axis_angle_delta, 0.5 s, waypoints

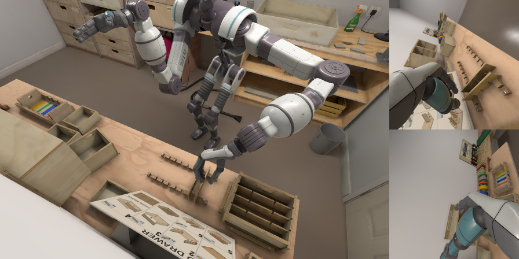R 731 -37 538, 72 69 8, 67 -67 -32, 119, tips 21 -14 152, 30 130 154, 6 130 155. L 707 575 144, 52 25 -82, -45 90 0, 15, tips 21 -40 153, 30 -75 155, 5 -75 154. Base. Camera 982 757 849, -46 -44 -77, -71 70 3

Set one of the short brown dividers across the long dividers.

right position: 0.0 0.0 0.0; thumb: 0.0 0.0 0.0
left position: 1.3 -1.6 -4.3; rotation: 0.01 0.00 -1.00 6.8; gripper: 1.5; thumb: 0.0 0.0 0.0; index: 0.0 0.0 0.0; middle: 0.0 0.0 0.1
base: 0.0 0.0 0.0
